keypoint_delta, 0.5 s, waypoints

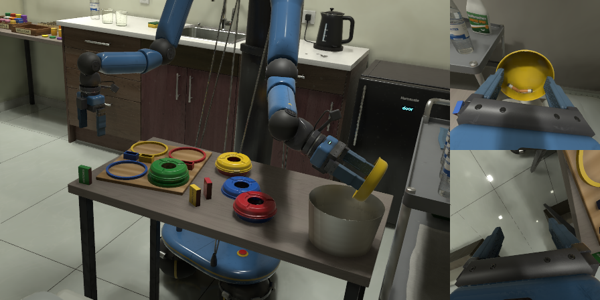R -419 586 1527, 0 100 0, 76 0 -65, 94. L 355 456 987, 83 36 -42, -45 0 -89, 84. Base. Camera 653, 3 38 92, 100 -7 0

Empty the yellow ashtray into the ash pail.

R500500500 L484532521485412469513412467 B500500500
